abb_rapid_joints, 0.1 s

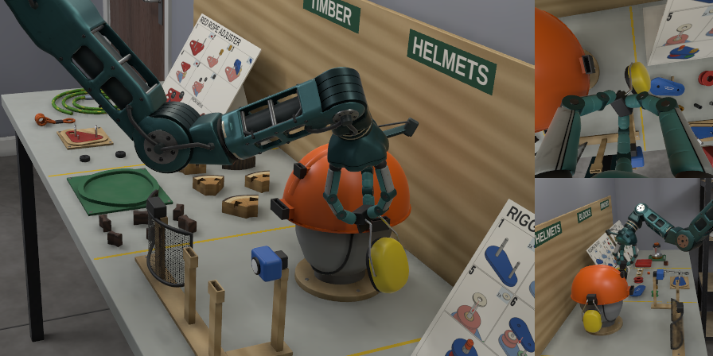R joints 33 37 81 48 -100 104, 579 -201 235, 24 0 -97, -54 -83 -13, 24, tips 0 -22 152, 10 6 147, -24 14 152. Torso joints 825. Base. Camera -31 -1284 806, 34 85 -39, 93 -35 5
MoveAbsJ [32.6,37.0,81.0,48.1,-99.7,103.6], vmax, fine, tool0;
g_MoveTo 24.3;
Set_thumb [0.0,-22.5,151.9];
Set_index [9.7,5.6,147.3];
Set_middle [-24.0,13.8,152.1];
Set_torso [824.8];
Set_base [0.0,0.0,0.0];

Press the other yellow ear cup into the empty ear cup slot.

MoveAbsJ [30.8,41.7,71.0,49.0,-92.9,116.1], vmax, fine, tool0;
g_MoveTo 9.7;
Set_thumb [-1.0,9.5,132.9];
Set_index [-10.4,-3.4,134.2];
Set_middle [15.0,-12.1,121.2];
Set_base [-0.2,0.0,0.0];
